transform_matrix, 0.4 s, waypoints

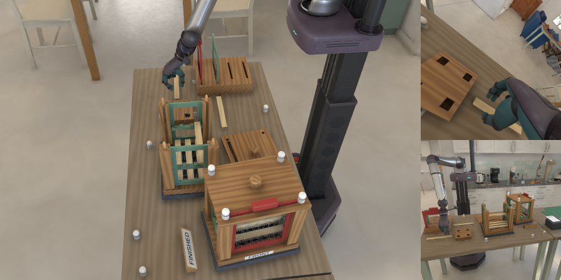R 573 -138 883, -19 1 -98, 98 -2 -19, 32, tips 15 23 124, 24 70 125, 6 70 126, -10 40 66, -22 39 59. Base. Camera 556 1204 1915, -7 -69 -72, -100 10 0
matrix: 0.019 0.982 -0.186 0.573 1.000 -0.017 0.008 -0.138 0.004 -0.187 -0.982 0.883; gripper: 0.032; thumb: 0.015 0.023 0.124; index: 0.024 0.070 0.125; middle: 0.006 0.070 0.126; ring: -0.010 0.040 0.066; little: -0.022 0.039 0.059
base: 0.000 0.000 0.000

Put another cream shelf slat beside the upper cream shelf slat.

matrix: 0.019 0.980 -0.196 0.574 1.000 -0.017 0.009 -0.138 0.005 -0.196 -0.981 0.838; little: -0.021 0.039 0.059
